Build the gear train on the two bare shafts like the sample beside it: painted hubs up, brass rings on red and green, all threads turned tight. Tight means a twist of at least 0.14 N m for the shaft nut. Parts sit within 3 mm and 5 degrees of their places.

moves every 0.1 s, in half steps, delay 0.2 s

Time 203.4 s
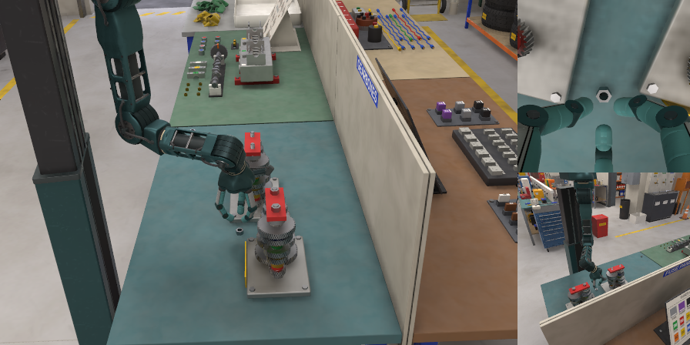C530 R479710563500600500480500402028t500477653i519511653m481511653e417645576

hold
hold
R500512500
R500528500500498500500
R500538500
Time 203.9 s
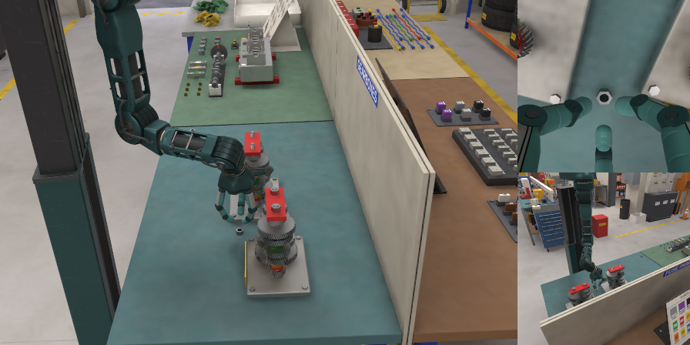C530 R479711563500600500480500402029t500477652i520511653m481511653e417645576

R500542500500498500500
R500536500500498500500
R500524500
R500512500
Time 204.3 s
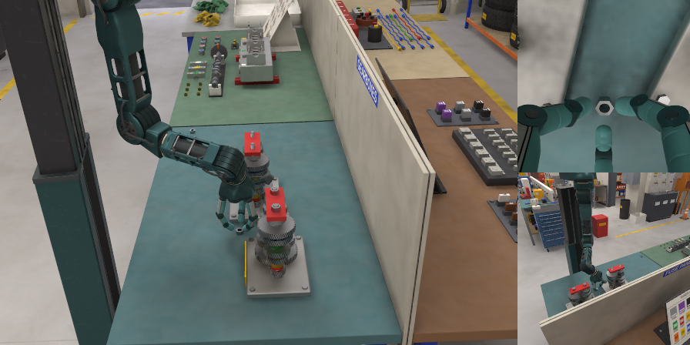C530 R479719563500600500482500402029t500477652i520511653m481511653e419645575

hold
hold
Rt500503500i497498500m503498500
Rt500505500i495497500m505497500
